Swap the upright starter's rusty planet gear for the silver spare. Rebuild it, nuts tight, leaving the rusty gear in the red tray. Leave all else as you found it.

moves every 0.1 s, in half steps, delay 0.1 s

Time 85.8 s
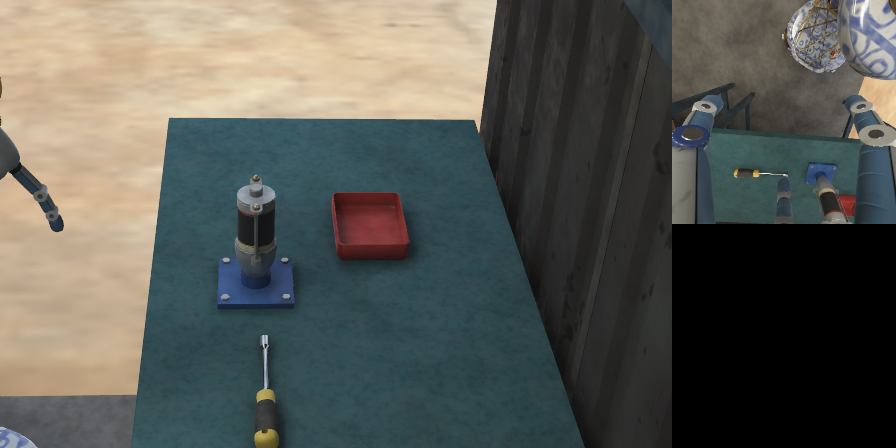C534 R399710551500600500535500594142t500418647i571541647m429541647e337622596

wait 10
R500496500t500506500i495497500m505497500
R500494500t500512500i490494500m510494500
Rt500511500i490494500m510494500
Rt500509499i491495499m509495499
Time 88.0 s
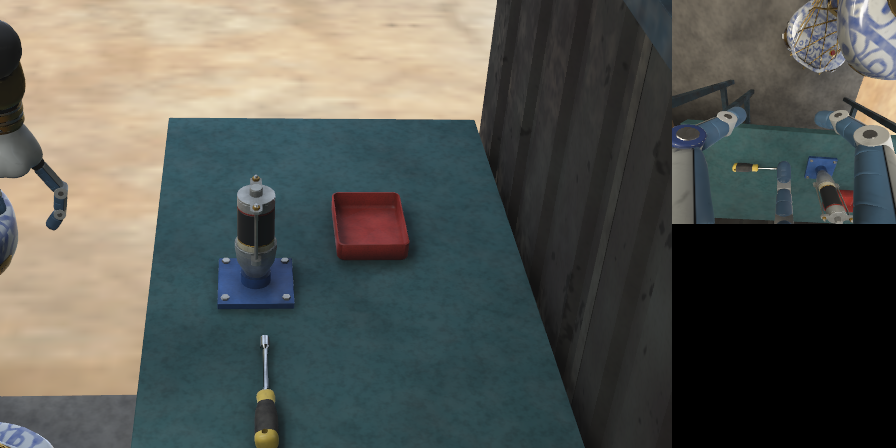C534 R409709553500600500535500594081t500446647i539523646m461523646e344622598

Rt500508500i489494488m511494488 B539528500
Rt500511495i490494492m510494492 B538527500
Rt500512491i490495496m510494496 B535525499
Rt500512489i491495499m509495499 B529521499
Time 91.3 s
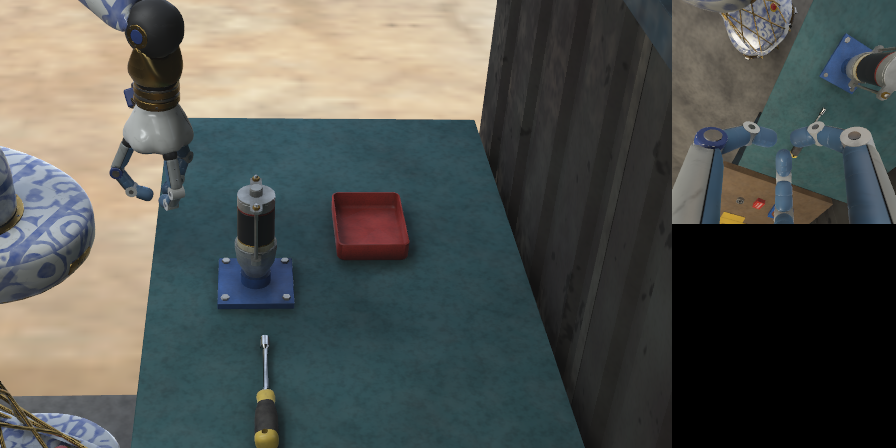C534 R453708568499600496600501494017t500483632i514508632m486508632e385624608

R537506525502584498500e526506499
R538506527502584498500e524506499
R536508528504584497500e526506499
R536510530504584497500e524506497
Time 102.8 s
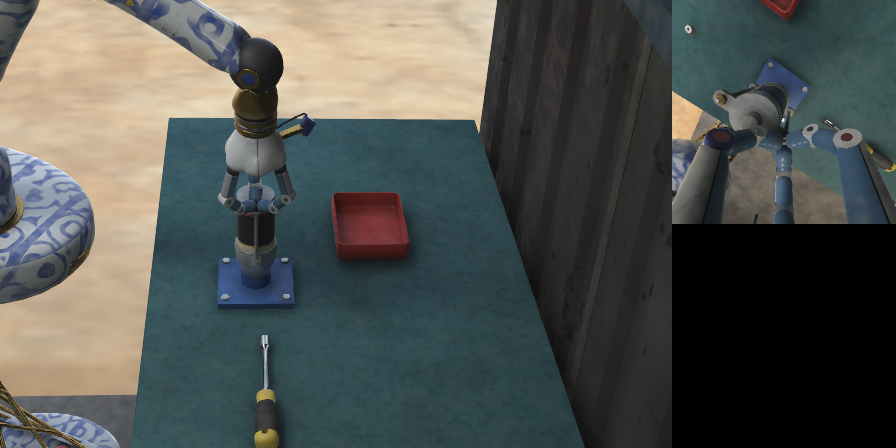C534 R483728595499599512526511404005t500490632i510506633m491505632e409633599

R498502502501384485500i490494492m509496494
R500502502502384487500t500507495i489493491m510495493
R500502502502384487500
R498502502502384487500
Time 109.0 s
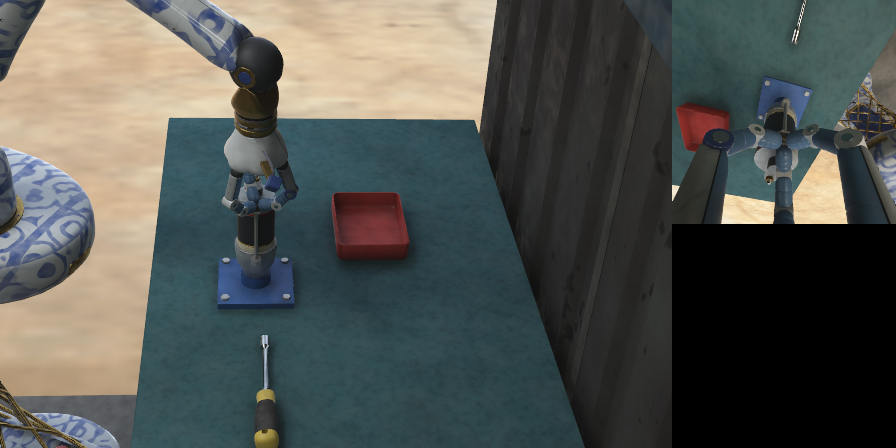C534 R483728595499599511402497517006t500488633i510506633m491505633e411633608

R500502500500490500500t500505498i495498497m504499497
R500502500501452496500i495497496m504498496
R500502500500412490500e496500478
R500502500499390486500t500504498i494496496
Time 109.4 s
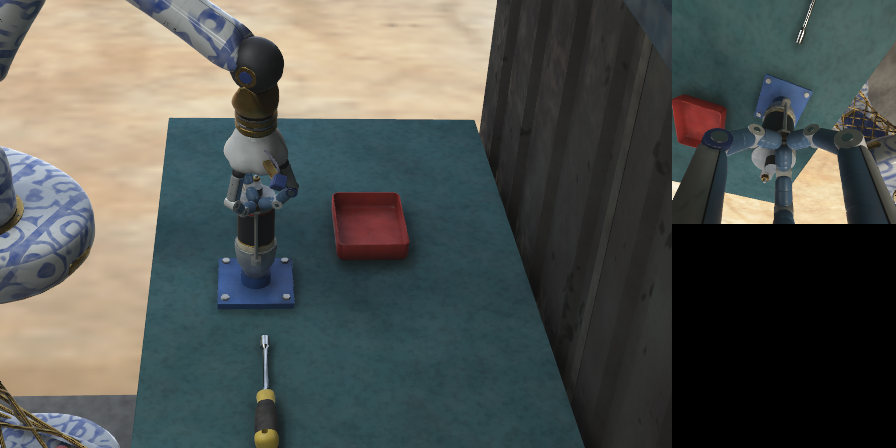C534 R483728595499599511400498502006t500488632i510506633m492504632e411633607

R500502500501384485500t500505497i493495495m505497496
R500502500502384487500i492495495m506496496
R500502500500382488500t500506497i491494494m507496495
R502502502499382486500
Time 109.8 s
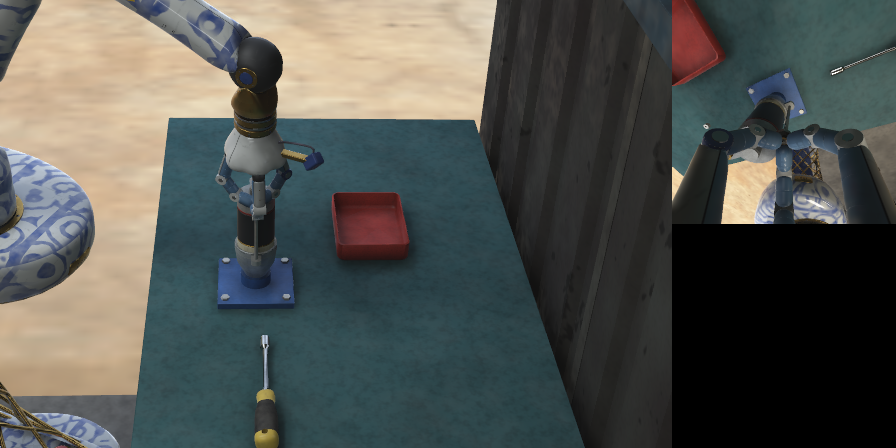C534 R483728595499599511432507427006t500489632i510507633m492505632e410633603

R502502502501382485500t500507495i490493492m508495494
R502502502502382487500
R502502502502382487500t500507495i488492490m509494493
R502502502502382487500
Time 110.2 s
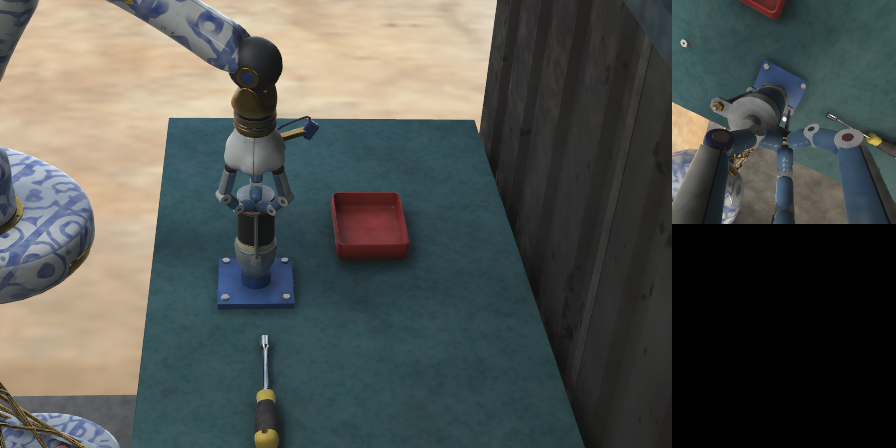C534 R483728595499599511513511401005t500490632i510506633m492506632e409633599

R500502502500384488500
R500502502499384486500
R501502504502382487500
R501502504502382487500i488494490m508492493e499504472
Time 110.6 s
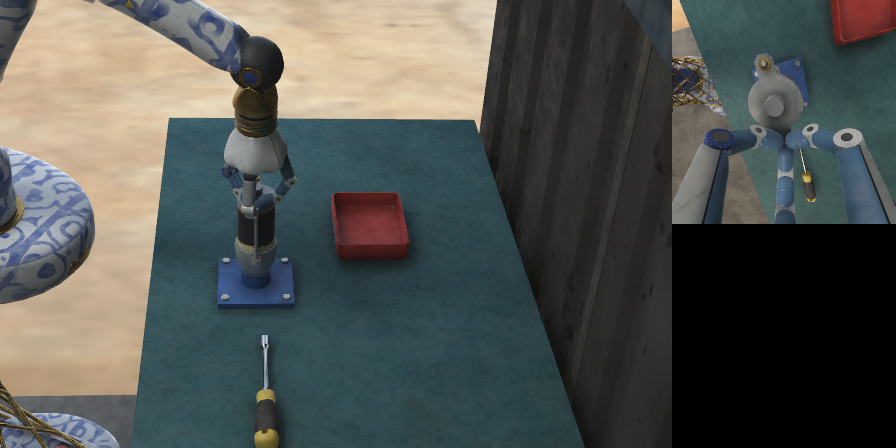C534 R483728595499599510584506447005t500490632i510505633m493506632e409633596

R499502504502380487500
R498502502502382487500
R498502502500384488500
R498502502500382488500
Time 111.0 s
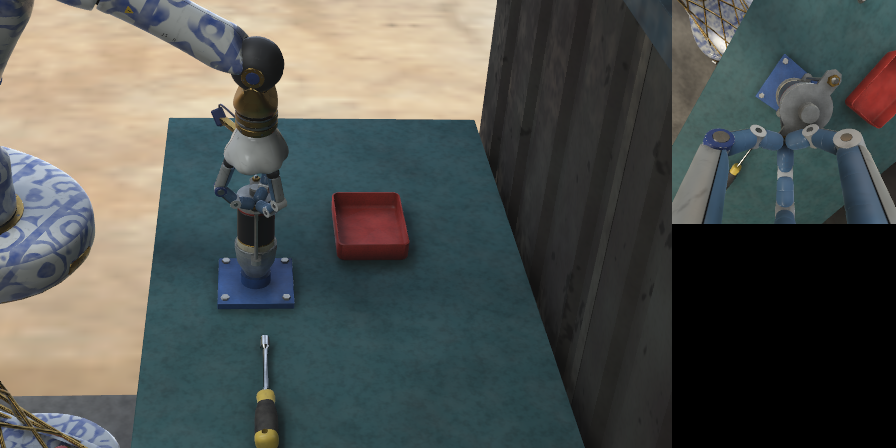C534 R483728595499599511595498531005t500490632i509506633m492506632e408634590

R498504502502382487500
R498504502502384487500i488495491
R498504502500382488500
R498504502500382488500e497514464
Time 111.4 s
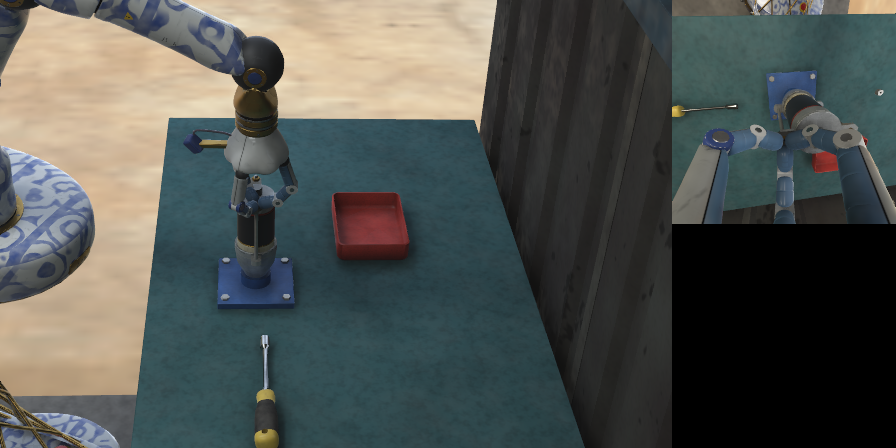C534 R483728595499599511537490592005t500490632i509505632m492506632e407636585

R498504500502384487500
R498504500502382487500
R498504500502382487500
R498504500502382487500
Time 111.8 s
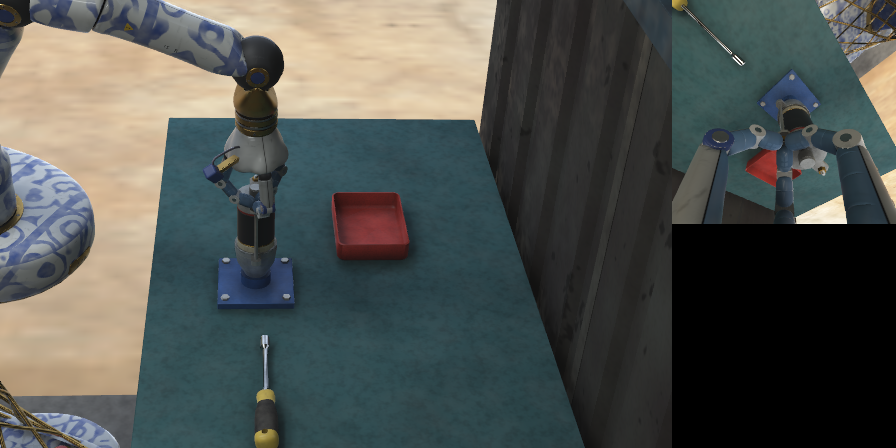C534 R483728595499599511462490592005t500489632i509505632m491506632e407639578

R498504500500390488500
R498504500500432492500
Ri488497492m510492492
R500504500500496500500
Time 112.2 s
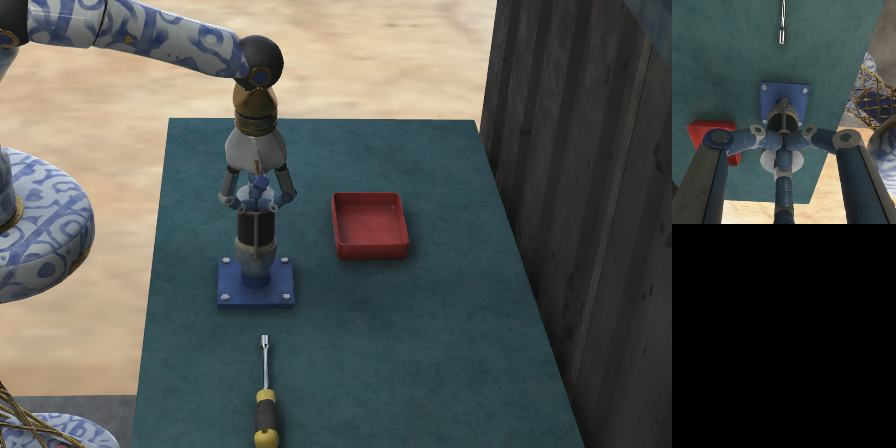C534 R483728595499599511406496533005t500489632i509505632m491505632e407642571

hold
hold
Rt500506496i491498494m507494494
R498504500500508502500t500502499i497499498m502498498
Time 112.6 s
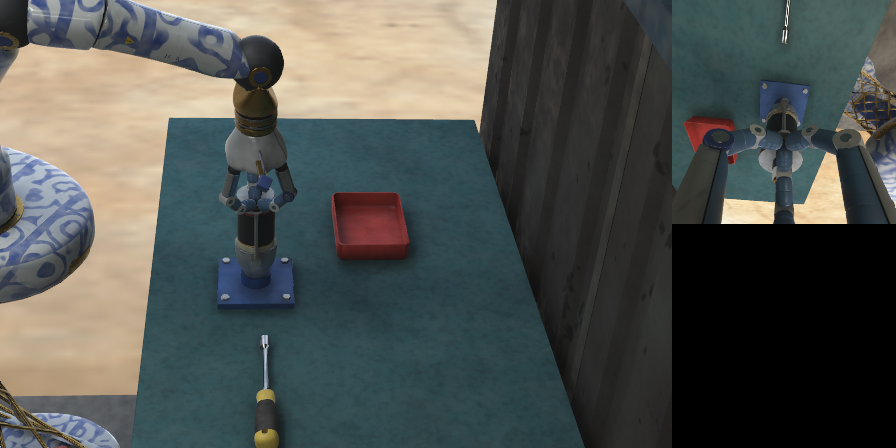C534 R483728595499599511405496532005t500489632i508505632m491505632e407642571

R498502500499546506500t500499500i501500500m499500500
R500500500500586508500t500498500i501501500m499501500
R500500500500604510500t500498500i502501500m498501500
R500500500500610512500t500497500i502502500m497502500
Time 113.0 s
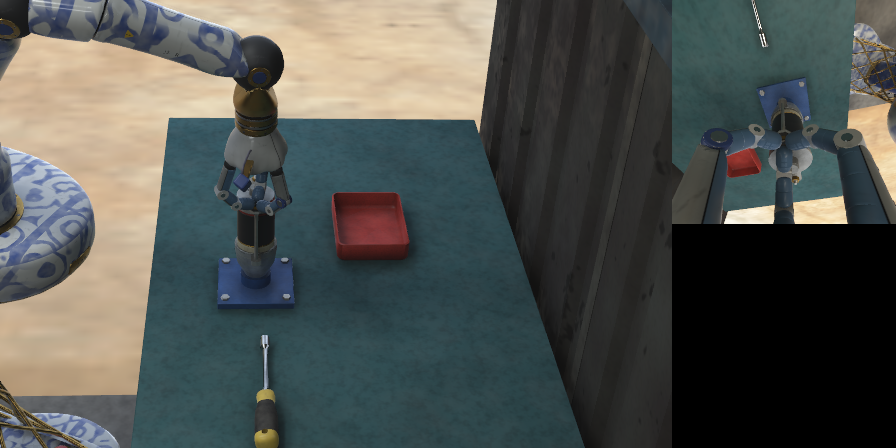C534 R483728595499599511428492569007t500488632i509506632m491506632e407640575

R500498500498610513500t500498500i502501500m498501500
R500498500498610513500t500499500m498501500
R500498500498610513500i501500500
R500500500500610510500
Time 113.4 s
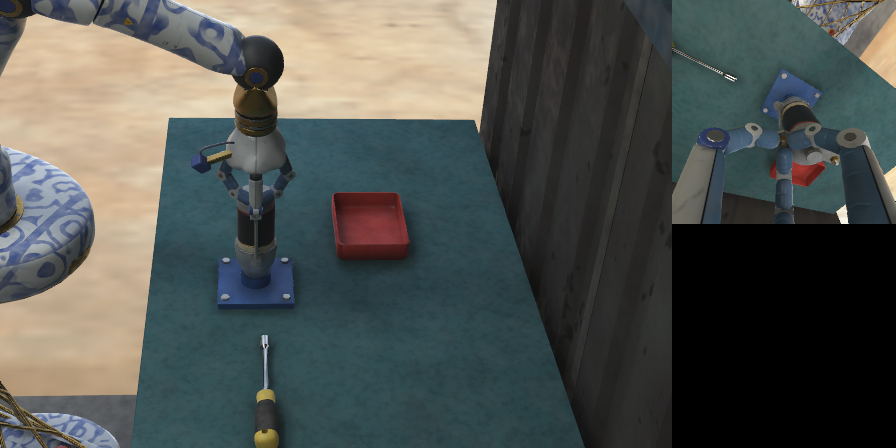C534 R483728595499599511493489599011t500486632i511507632m488507632e407637582

R500500500500610510500t500500501i501500501
R500498500498608513500
R500500500498610513500
R500500500500610512500e501496516
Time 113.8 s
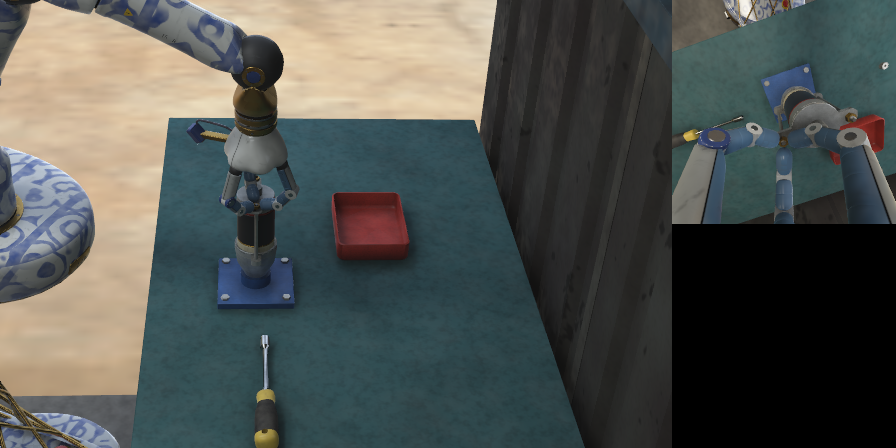C534 R483728595499599511569493573012t500486633i512507632m488507632e408635588

R500500500500610512500
R500500500500610512500
R500498502500608510500
R500498500498608511500
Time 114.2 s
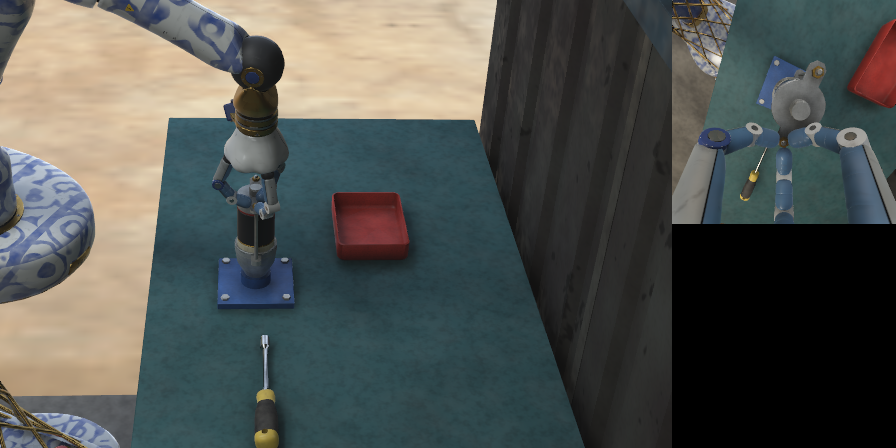C534 R483728596499599511599503488012t500486633i512507633m488507632e408634592

R500500498498610513500
R500500500500610512500
R500500500500610512500
R498500500500610512500
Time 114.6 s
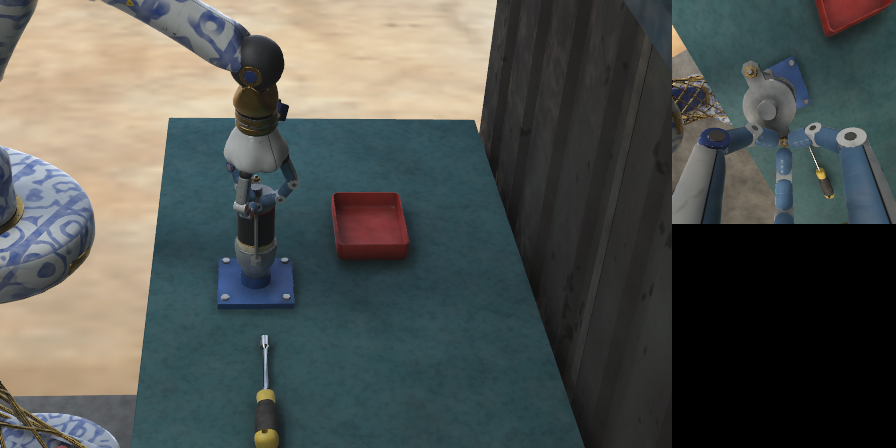C534 R483728595499599511558510419012t500486633i512507633m488507632e409633597

R500500500498610513500
R500500500498608511500
R500502500498610511500
R500502500500610512500
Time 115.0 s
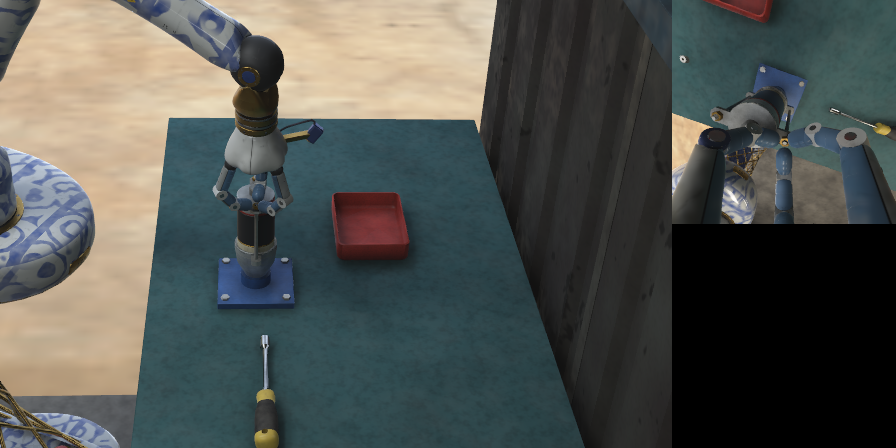C534 R483728595499599511479510403012t500486633i512507633m488507632e410633601

R500502500500610512500
R500502500498602511500
R498500500499564506500
R500498500500522502500
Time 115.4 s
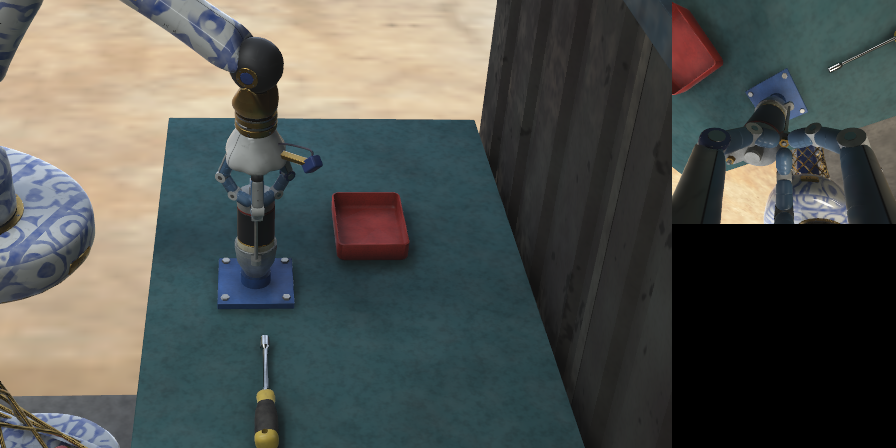C534 R483729595499599511416505445012t500486633i512507633m488507632e411633605

hold
hold
Rt500503500i497499500m502499500
R500500500500498500500t500505500i495498500m504498500
Rt500505500
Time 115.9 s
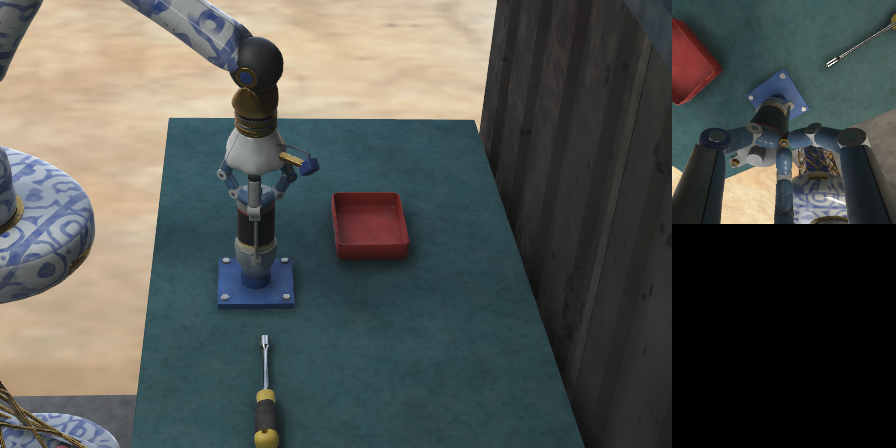C534 R483728595499599511414505449012t500486633i512507633m488507632e411633605

R498500502500498500500t500505499i500500499m504497500
R498500502500498500500t500501499i499499499m500499500
R498500500500490500500t500503497i494496496m503498497
R500502500499454496500t500503497m504498496
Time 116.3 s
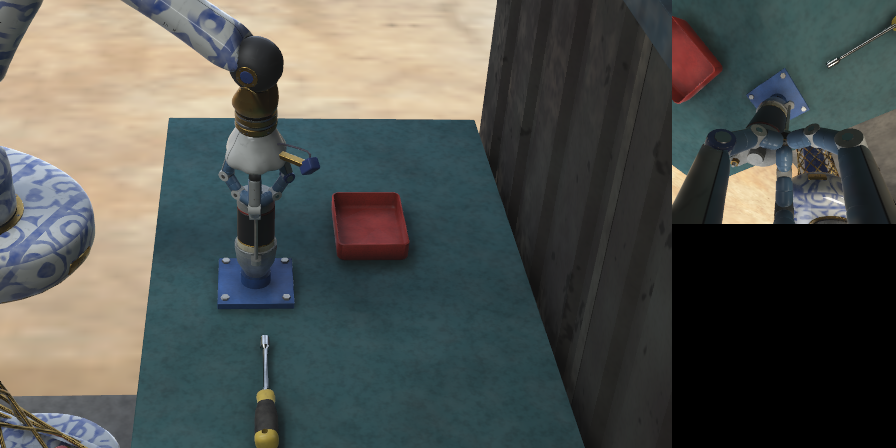C534 R483728596499599511415505448006t500490633i511506633m491505633e411633605

R500502500500416490500i493496496m504498497e494500481
R500500500500396488500m503499498
R500500500500390488500i493495495m504498498
R500502500502390487500t500504498i492495495
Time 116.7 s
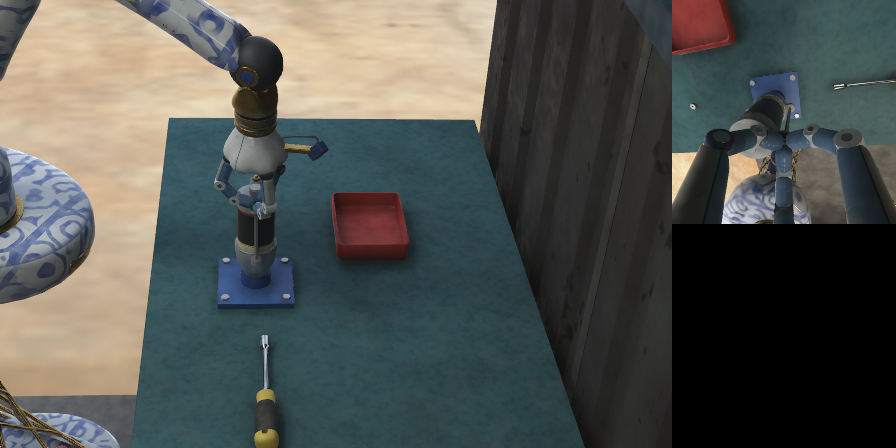C534 R483728595499599510454509412005t500490632i510506633m491505631e410633602

R500502500502390489500t500505498i492495494m506498497
R500502502500390490500t500505497i491494493m507497496
R500502502500390488500
R500502502502390487500t500506496i490493492m508496495
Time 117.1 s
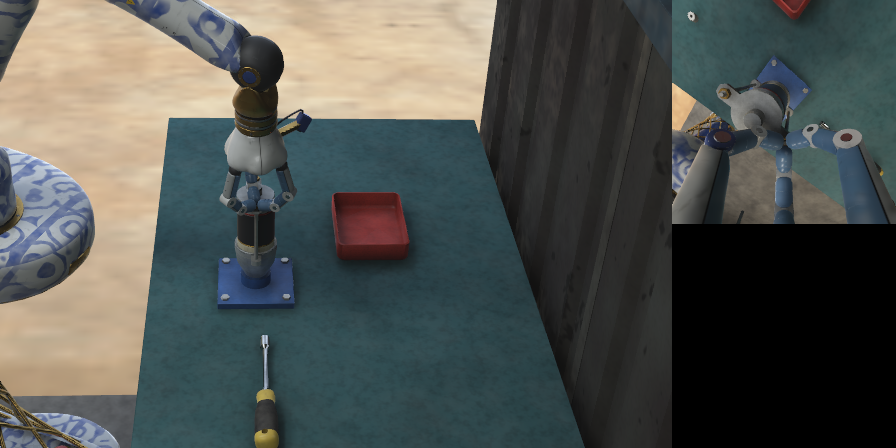C534 R483728595499599511525511404005t500491632i510506633m491505632e409633599

R500502502502390489500i489493491m509496494
R500502502500390490500
R500502502500390488500t500507495i488492490m510495493
R500502502502390487500e497506474
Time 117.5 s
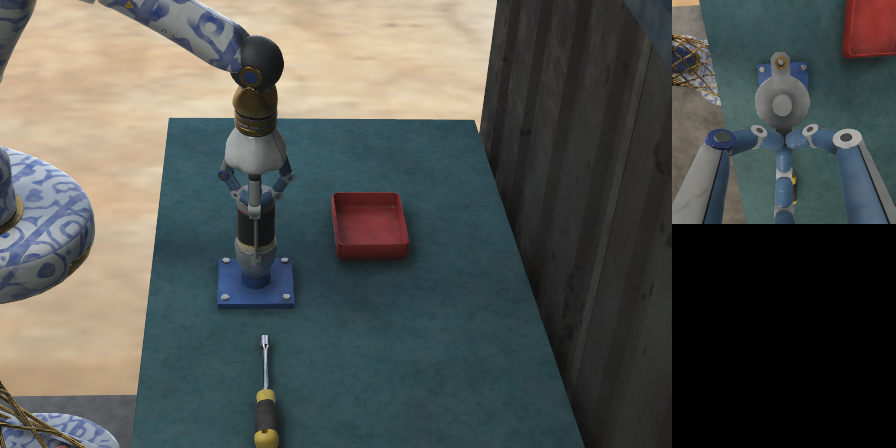C534 R483728595499599510593505463004t500491632i509506633m491505632e409633595

R500502502502390489500
R501502504500390490500
R499504504500390488500
R499504504502390487500
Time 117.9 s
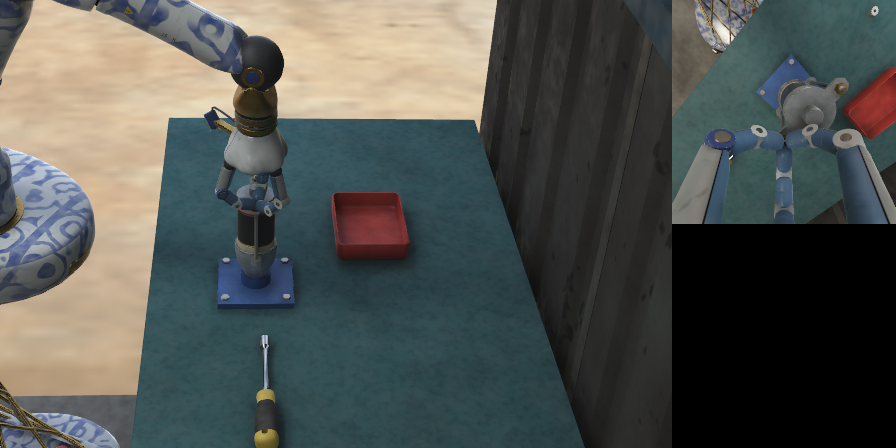C534 R483728595499599510590496543004t500491632i509506633m491505632e408635590

R498504502500390490500
R498504502500390490500
R498504502500390490500e500512465
R498504502500388490500
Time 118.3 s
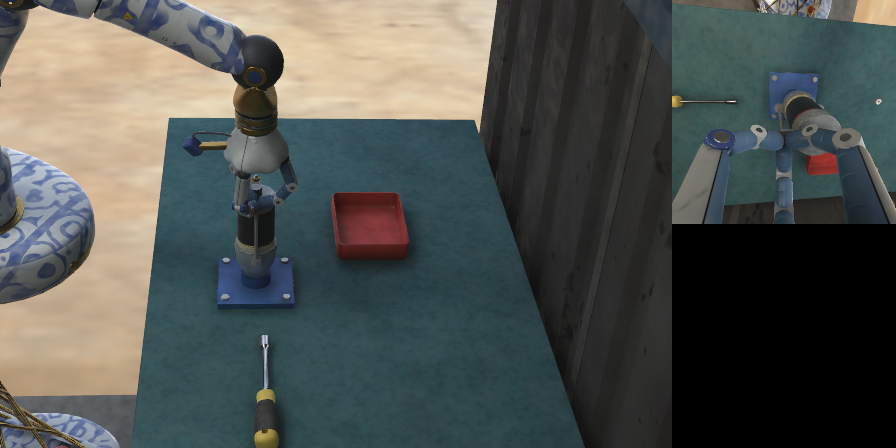C534 R483728595499599510538491592004t500490632i509505633m491505632e407636585

R498504502502388489500
R498504502502390489500
R498504502502390487500
R498504502500390488500
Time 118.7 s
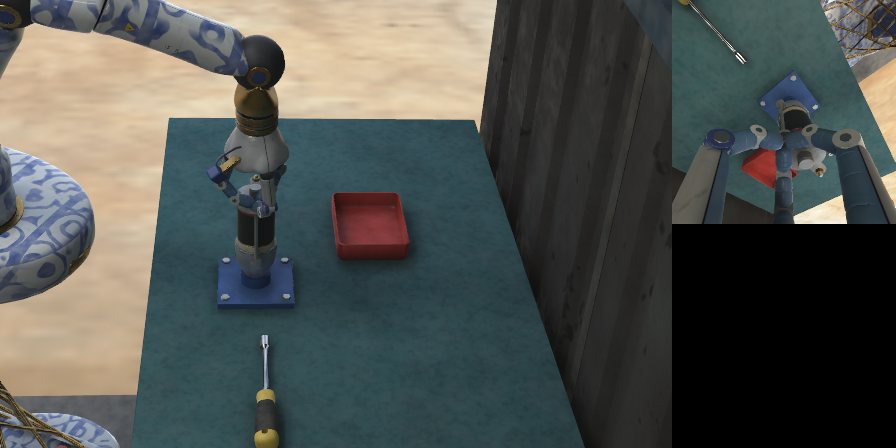C534 R483728595499599510448491585005t500490632i509505633m491505632e407639578

R498504502500398490500
R498504502501436494500
R498504500502476498500
Ri488494491m511496492
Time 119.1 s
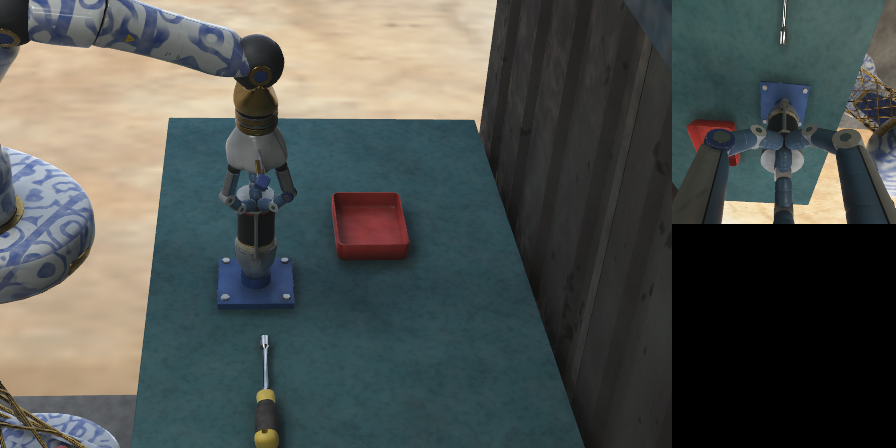C534 R483728595499599510406496535005t500490632i509505632m491505632e407642572

hold
Rt500506497i491495494m509497494
Rt500502499i497498498m503499498
R498504502500510502500t500499500i501500500m499500500
R498502502499550506500t500498500i501501500m499501500
